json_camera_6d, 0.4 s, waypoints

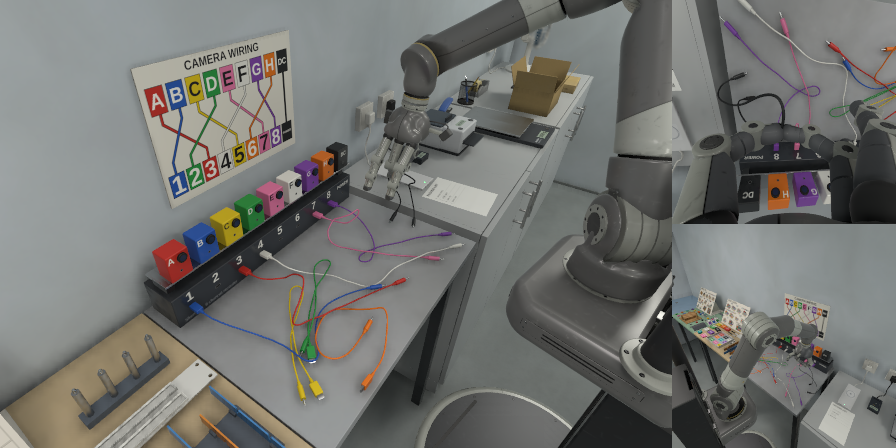R 156 -124 1007, -13 83 55, -56 40 -73, 0, tips 0 -12 157, 30 94 176, 0 6 159, -30 95 176. Base. Camera 1558, 1 -80 -60
{"arm": {"position": [0.156, -0.124, 1.007], "rotation": [0.817, 0.402, -0.413, -0.562, 0.396, -0.727], "gripper": 0.000, "thumb": [0.000, -0.012, 0.157], "index": [0.030, 0.094, 0.176], "middle": [0.000, 0.006, 0.159], "ring": [-0.030, 0.095, 0.176]}, "base": [0.000, 0.000, 0.000]}

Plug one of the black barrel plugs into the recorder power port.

{"arm": {"position": [0.095, 0.024, 1.003], "rotation": [0.808, 0.411, -0.422, -0.571, 0.369, -0.733], "gripper": 0.000, "thumb": [0.000, -0.004, 0.153], "index": [0.030, 0.094, 0.176], "middle": [0.000, -0.007, 0.151], "ring": [-0.030, 0.095, 0.177]}, "base": [0.000, 0.000, 0.000]}
